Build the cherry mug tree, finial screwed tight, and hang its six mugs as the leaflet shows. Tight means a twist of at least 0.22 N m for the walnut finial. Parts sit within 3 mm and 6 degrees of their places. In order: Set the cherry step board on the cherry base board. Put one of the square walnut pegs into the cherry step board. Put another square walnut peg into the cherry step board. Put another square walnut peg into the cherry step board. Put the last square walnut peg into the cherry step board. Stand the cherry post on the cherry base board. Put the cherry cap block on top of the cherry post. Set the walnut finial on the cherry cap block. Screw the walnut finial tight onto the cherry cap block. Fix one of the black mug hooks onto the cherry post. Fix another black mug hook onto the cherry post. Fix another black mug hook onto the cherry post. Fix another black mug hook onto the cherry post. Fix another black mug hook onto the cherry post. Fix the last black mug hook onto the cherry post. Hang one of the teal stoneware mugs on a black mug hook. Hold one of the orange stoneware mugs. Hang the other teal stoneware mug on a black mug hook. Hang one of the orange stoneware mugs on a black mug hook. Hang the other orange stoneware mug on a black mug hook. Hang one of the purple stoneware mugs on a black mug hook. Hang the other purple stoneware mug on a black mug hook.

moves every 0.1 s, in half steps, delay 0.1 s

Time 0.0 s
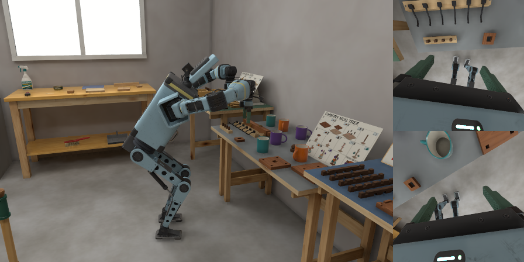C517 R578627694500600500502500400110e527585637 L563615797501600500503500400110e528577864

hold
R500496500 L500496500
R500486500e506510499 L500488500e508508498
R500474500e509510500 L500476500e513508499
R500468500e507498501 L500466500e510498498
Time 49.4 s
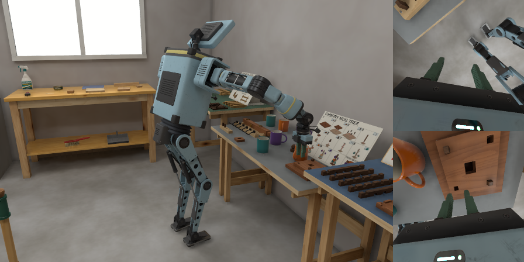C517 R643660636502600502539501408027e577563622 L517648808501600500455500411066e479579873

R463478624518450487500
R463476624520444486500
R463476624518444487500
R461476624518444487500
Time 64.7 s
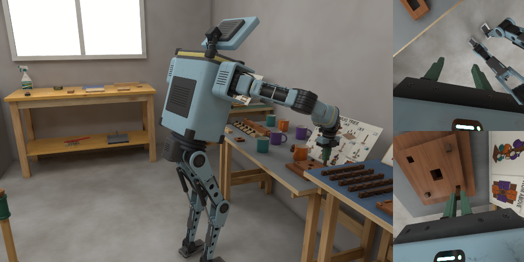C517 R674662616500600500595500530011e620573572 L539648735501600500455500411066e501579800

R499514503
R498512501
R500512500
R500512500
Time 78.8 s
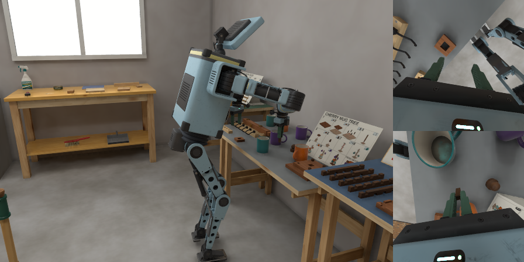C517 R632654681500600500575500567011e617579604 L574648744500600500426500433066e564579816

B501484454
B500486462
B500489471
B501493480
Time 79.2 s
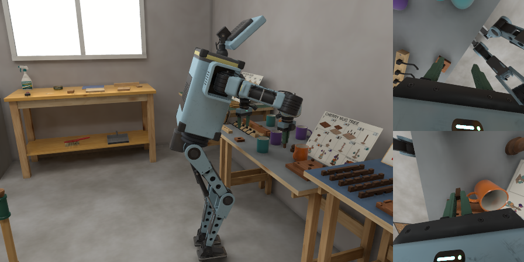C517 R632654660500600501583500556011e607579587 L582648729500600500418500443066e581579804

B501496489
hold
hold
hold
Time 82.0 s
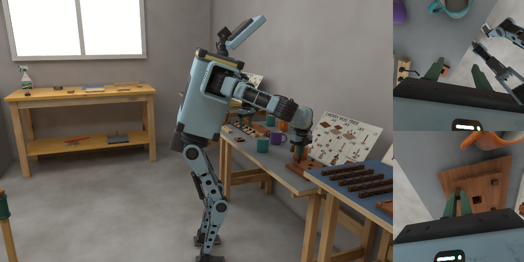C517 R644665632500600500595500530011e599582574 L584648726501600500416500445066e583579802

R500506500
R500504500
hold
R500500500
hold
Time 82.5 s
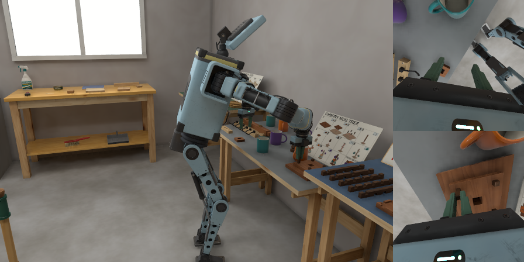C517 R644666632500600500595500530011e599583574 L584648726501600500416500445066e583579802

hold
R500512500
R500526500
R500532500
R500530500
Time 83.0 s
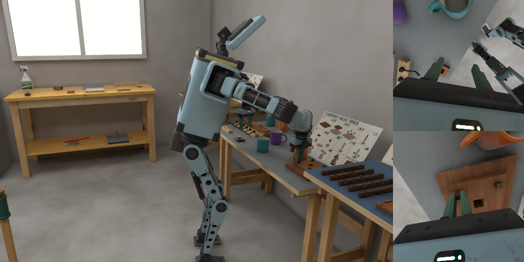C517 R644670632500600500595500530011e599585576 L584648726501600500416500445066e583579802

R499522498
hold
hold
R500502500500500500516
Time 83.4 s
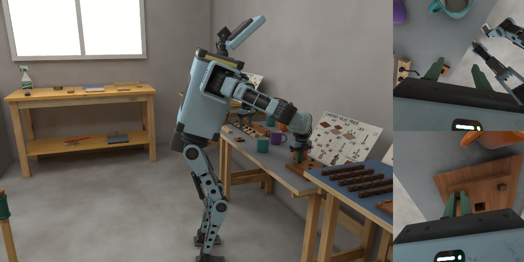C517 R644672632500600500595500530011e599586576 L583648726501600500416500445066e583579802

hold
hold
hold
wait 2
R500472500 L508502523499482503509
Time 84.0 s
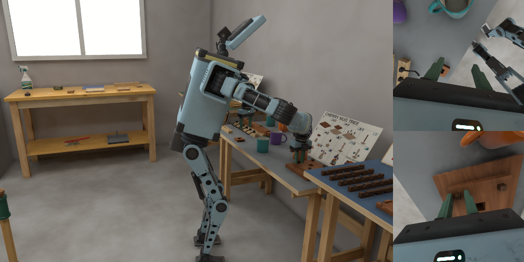C517 R644672632500600500595500530027e599586576 L584648726501600500416500445066e583579802

R496448500 L517506550498458505500
R475452499 L524510579495436509500
R445472497e485480467 L531514598494420511500
R414480496 L535514607493412514500
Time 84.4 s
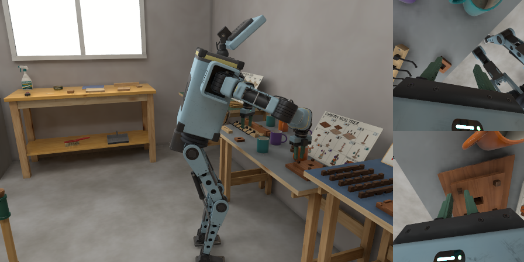C517 R640664632500600500595500530027e597582571 L588650739496600497442495419075e568575815

R392482496 L538514608493412514500
R380498495 L539514606494412511500
R382512494 L539514606496412511500
R403520495 L540514607495410513500
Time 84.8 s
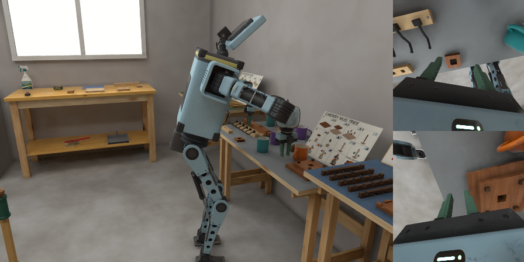C517 R616662631500600500595500530027e589582561 L596653763492599487507487401075e550570823

R435518498e483508488 L540514607495412513500
R466512498 L542514608495412513500
L541514607495412513500
R498500501 L542514608494412511500e495494503
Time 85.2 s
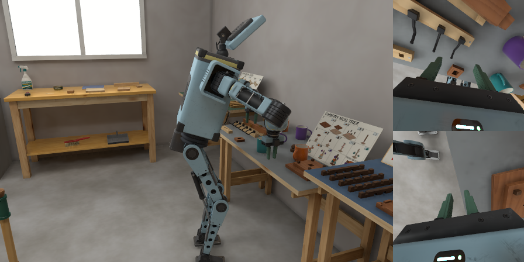C517 R604665630500600500595500530027e586583559 L605656787494597477569487429075e544569825

L542514608494412511500e504496500
L542514608495412513500
L541514607495414513500
L540518598496422511500
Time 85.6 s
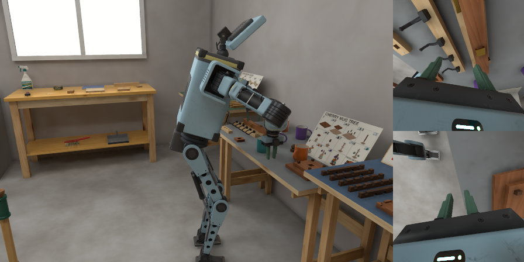C517 R604665630500600500595500530027e586583559 L614659811502595470599494489075e547569824

L533524580498434510500
L522538543500458504500
L512546507501482502500
L505532496
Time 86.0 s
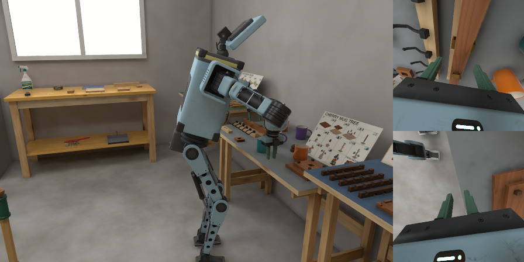C517 R604665630500600500595500530027e586583559 L620665825509595470595500530075e552575822

L503510496
hold
hold
hold
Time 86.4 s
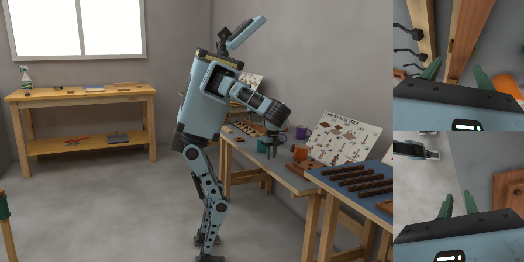C517 R604665630500600500595500530027e586583559 L621668824509595471595500531075e553575821

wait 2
L501524493
L503546488
L503548488
L503532492
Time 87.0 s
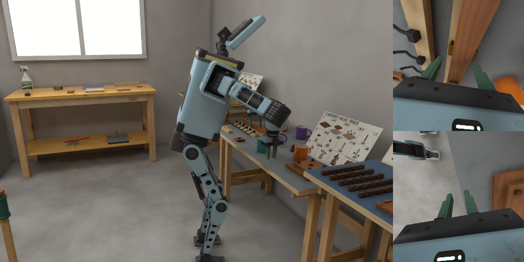C517 R604665630500600500595500530027e586584559 L621674822509595471595500531075e556579819

L500516496
hold
hold
L500500500501500502460
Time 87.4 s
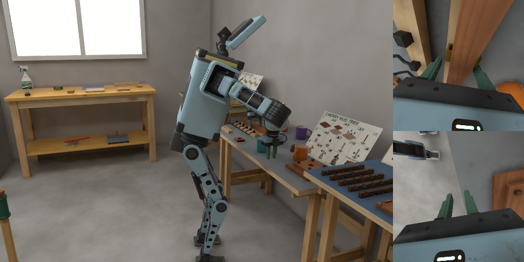C517 R604665630500600500595500530027e586583559 L621677822509595471595500531075e557580819

L500500500501500502460
L500500500500500500460
L500500500500500500460
L500500500500500500460
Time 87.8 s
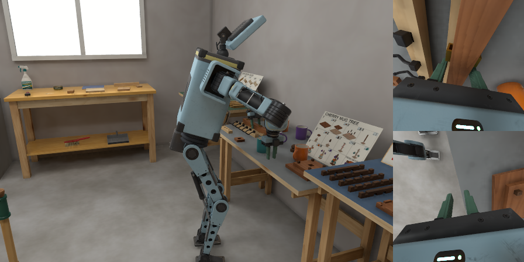C517 R604665630500600500595500530027e586583559 L621677822509595471595501531038e557580819

L500500500500500500490
L500500500500500500490
L500500500500500500490
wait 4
R518502483509510500540 L500484500
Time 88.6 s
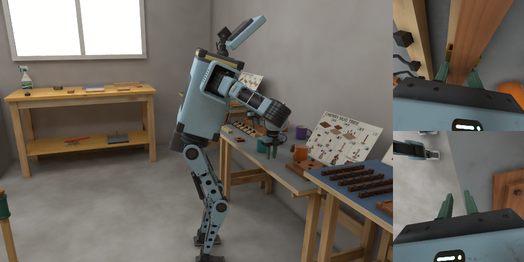C517 R604665630500600500595500530027e586583559 L621677822509595471595500531038e557580819

R542502463518520500540 L500466500
R568500442528532498540 L500442500e484464514
R587500432537540498540 L503434496500502500500
R604498440541542498540 L507446477500510496500
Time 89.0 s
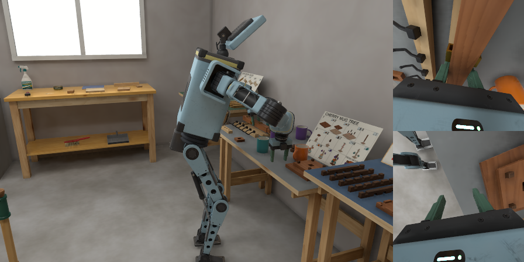C517 R618665619503598520600496507080e576579550 L622667822509595471595500530038e553574821

R615500457541544498531 L513468452499520489500
R627498478540544496500 L524472425500532482500
R627498493539544497500 L531466401501542478500
R605496502532536498500e527524525 L533460392500544476500
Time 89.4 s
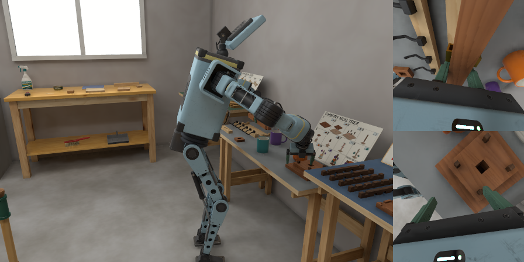C517 R644665613515588546596497473110e577582551 L626660806513594470599488507038e551572823

R575498504523524498500 L532460390499544474500e513492499
R540498505512512497500 L532462390499544474500e520494495
R512498503504504498500 L530460391499544474500e524498491
R498502501 L529462389501544473500e528502489
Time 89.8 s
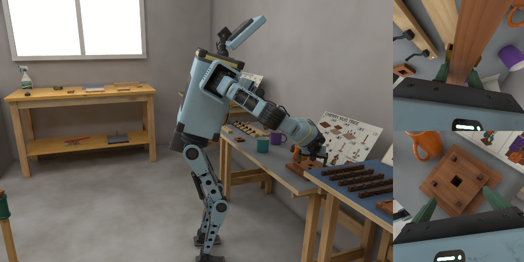C517 R655664614522582553592500462110e580585554 L633652782520591464591470473038e555571821

L532462390500544471500e533504486
L529464389500542471500e539506484
L532460390502542471500
L530462391502542471500
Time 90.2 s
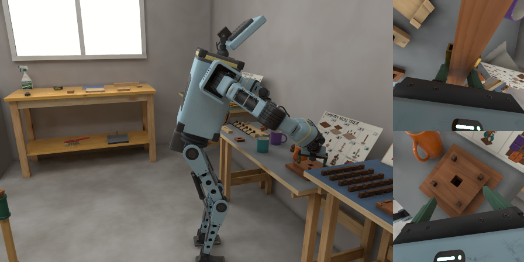C517 R655665614522582553592500462110e580585554 L640645757527587458569452445038e564572818

L530462391501542469500
L530462391501540469500
L529460389501540469500e554502464
L529460389500538467500e556500458
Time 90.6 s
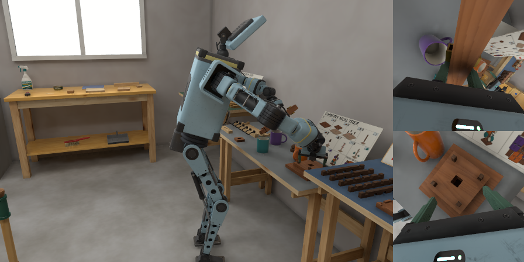C517 R655665614522582553592500462110e580585554 L647637733532580450535441427038e575573811

L529460389500538467500e554504455
L527464388500538467500e554508450
L525462389501538464500e552506447
L525462389500536462500e551504443
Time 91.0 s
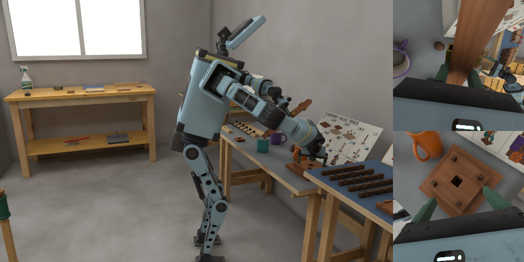C517 R655665614522582553592500462110e580585554 L653629708536572441496438422038e587575799

L525460389498536463500e551504439
L522464388498536463500e549504435
L521464386500534462500e545504430
L518464388499532461500e540502426
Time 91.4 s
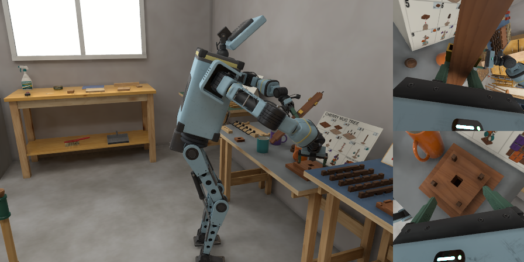C517 R655665614522582553592500462110e580585554 L658621682537562431458445428038e598575785

L515464387496532460500e537502423
L511468387496532460500e533502420
L507470384498532459500e531502417
L505472383498530459500e525500413
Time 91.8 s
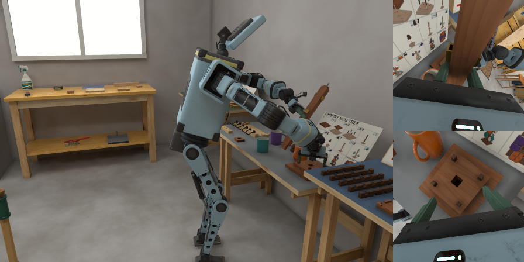C517 R655665614522582553592500462110e580585554 L661614657536549421426463443038e605576767

L501474385496528460500e520500411
L499474394495526461500e513500414
L496480402494524463500e506512420
L497488413494520468500
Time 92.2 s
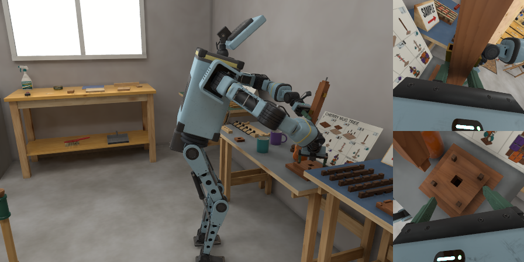C517 R655665614522582553592500462110e580585554 L660609632531537412408487462038e608577748

L496500427496516473500
L498516453498510481500
L500532480498504492500
L499532498
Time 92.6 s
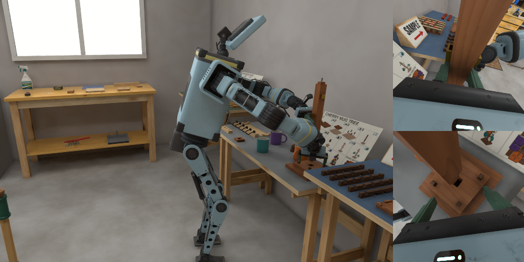C517 R655665614522582553592500462110e580585554 L660613621529531409405501470038e605587736

L499514503
hold
hold
hold
hold
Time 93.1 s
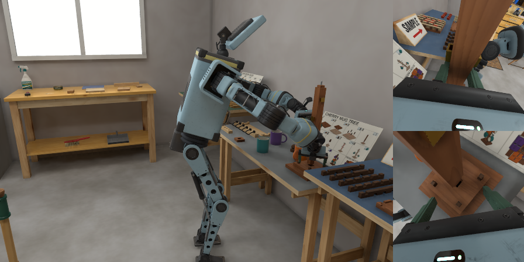C517 R655665614522582553592500462110e580585554 L660615621529531409405500470038e604589736

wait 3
R498500501
hold
hold
L500498500
L507502501
L510508502
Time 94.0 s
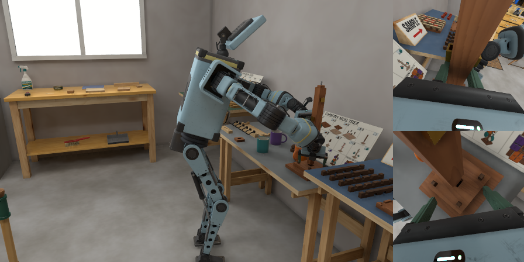C517 R654665614522582553593500462110e580585554 L660615621529531409405500470038e604590736

L506510499
L502508499
L497510499
L500510500
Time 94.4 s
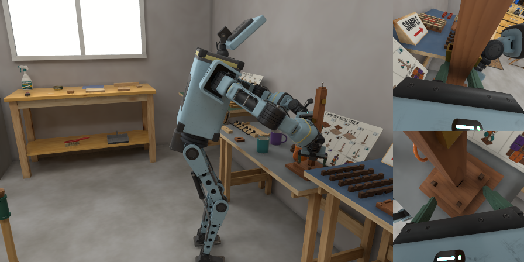C517 R654665614522582553592500462110e580585554 L661617621529531409405500470038e602593734

L501508502
L501500502
hold
hold
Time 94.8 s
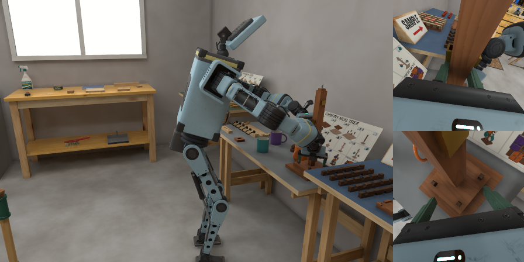C517 R654665614522582553592500462110e580585554 L661619621529531409405500470038e602594734

L500512500
L500526500
L500530500
L501526502
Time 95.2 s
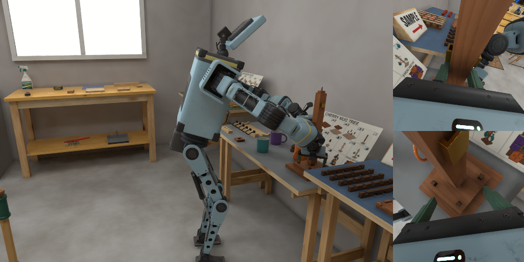C517 R654665614522582553592500462110e580585554 L661624621529531409405500470038e600597732

L498516501
hold
hold
hold
L503504501500500500528
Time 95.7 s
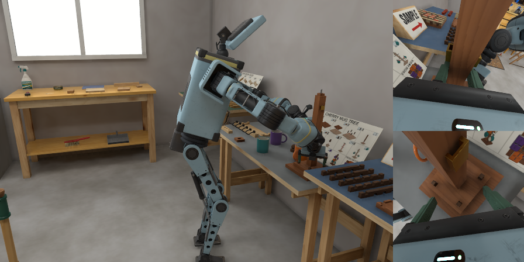C517 R654665614522582553592500462110e580585554 L661625621529531409405500470038e599599732

hold
hold
hold
R500498500
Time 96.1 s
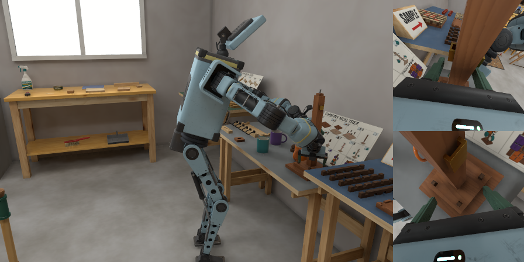C517 R654665614522582553593500462110e580585554 L661626621529531409405500470066e599599731

hold
hold
hold
R476498505500500500475 L494494516e510488526
R445498510 L489486534
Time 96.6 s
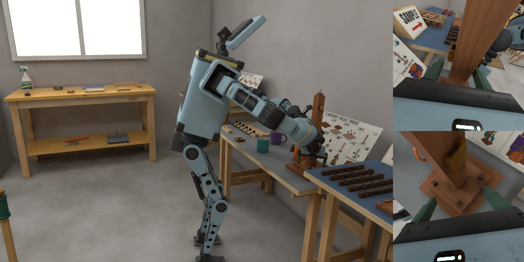C517 R654665614522582553592500462110e579584553 L661626622529531409405500470066e599598734

R415496518 L484478556
R395496525 L479478567
R389492537499496498500 L483484568
R392494547496486497500 L490494564
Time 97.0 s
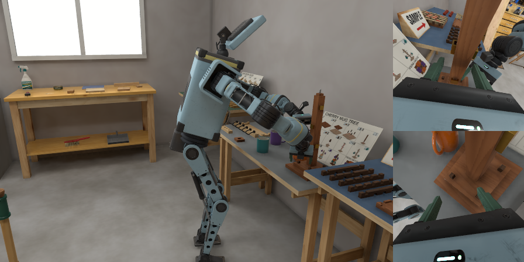C517 R634664618522582553593499462085e568580546 L658621634529531409405500469066e602593751

R400494560492466493500 L496500581
R409494574486446489500e517504508 L497500601e476510589
R417496588482434486500e542512524 L496500613e469508594
R427496594482428484500 L496498613
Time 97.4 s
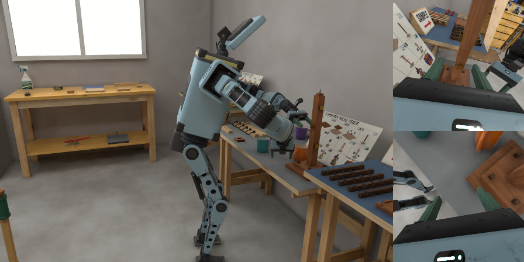C517 R613662633512585551599491492085e571581547 L657621654529531409405500469066e597595770

R434496595480426485500 L495500611
R441496596479426483500 L495500606
R446496601481426483500 L497500588
R448496602482428484500e595522612 L499500563e471502538
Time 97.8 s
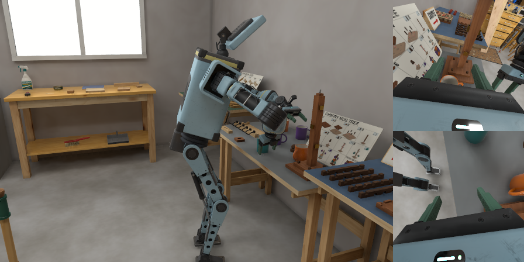C517 R599662654497592540586482548085e588588563 L656621678529531410405501469066e587599785

R450496601482428484500e593512631 L500500533
R454496599481428483500
R455496601481426483500
R456494603479426483500
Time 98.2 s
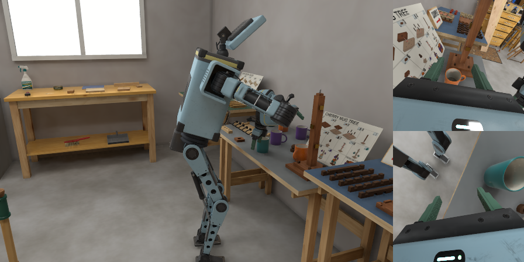C517 R588661677492597522544484588085e606590594 L655621684529531409405500470066e585599788

R456494605479428483500
R459494601482430484500
R467496580485442487500
R476496558491458491500
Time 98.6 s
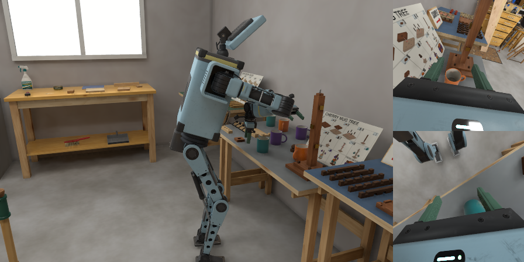C517 R579660699497600503490497599085e610587630 L655621684529531409405500470066e585599788

R488498530496478495500
hold
L500500500
hold
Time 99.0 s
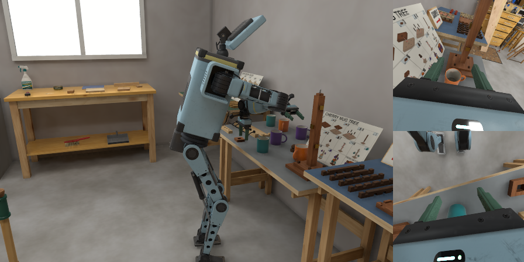C517 R577659704500600499476501597085e609586636 L655621684529531409405500470066e585599788

hold
hold
B500501500
B500505500
B501510500
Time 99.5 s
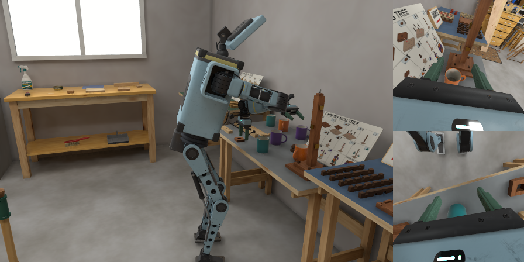C517 R577659705500600500476500597085e609586637 L655621684529531409405500470066e585599789

B502516501
B502521501
B502525500
B502528500
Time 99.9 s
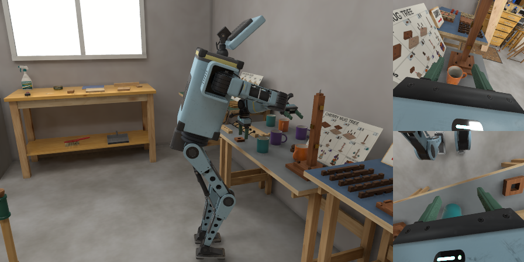C517 R577659712500600500476500597085e610586646 L656621692529531409405500470066e586599797

B502531501
B503533501
B503535501
B503536500
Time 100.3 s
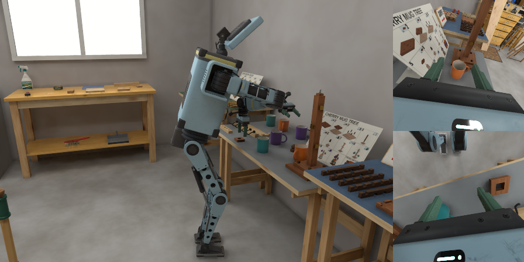C517 R578659727500600500476500597085e610586661 L656621706529531409405500469066e586599812

B503536500
B503535501
B503533501
B503530501
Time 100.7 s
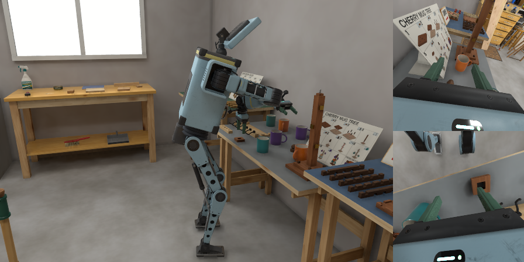C517 R578659743500600500476500597085e611586676 L657621722529531410405500469066e586599828

B502527500
B502524500
B502520500
B501515501
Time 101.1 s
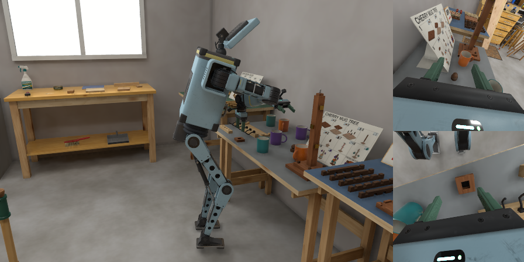C517 R578659754500600500476500597085e611586687 L657621734529531410405500469066e586599839

B501509500
B500504500
hold
hold
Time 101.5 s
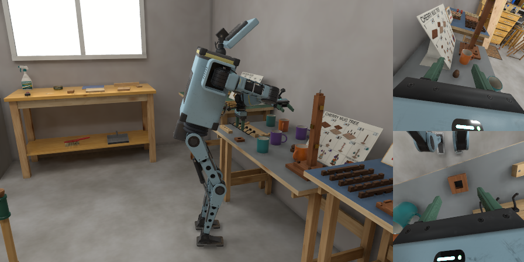C517 R579659758500600500476500597085e611586690 L657621738530531410405500469066e586599841

hold
hold
R500520500
R500540500
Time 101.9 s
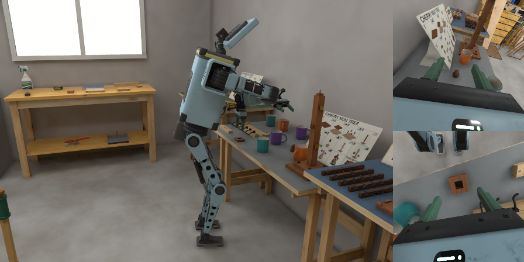C517 R579660758500600500476500597085e611587690 L657621738530531410405500469066e586599841

R498556501
R500558500
R498538501
R500512500
